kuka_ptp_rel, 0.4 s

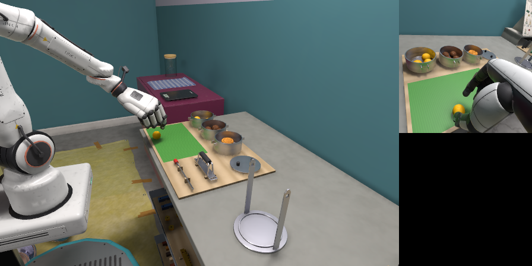R joints -49 -11 137 -72 57 118, 453 241 78, 25 25 -94, 77 -64 4, 25, tips 21 34 176, 22 99 178, 9 62 105, -14 57 94, -30 55 85. Torso joints 374. Base. Camera 348 -704 508, 27 85 -45, 95 -30 0

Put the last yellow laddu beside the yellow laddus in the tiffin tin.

PTP_REL {A1 -0.09, A2 1.12, A3 0.58, A4 -0.93, A5 -1.04, A6 2.27}
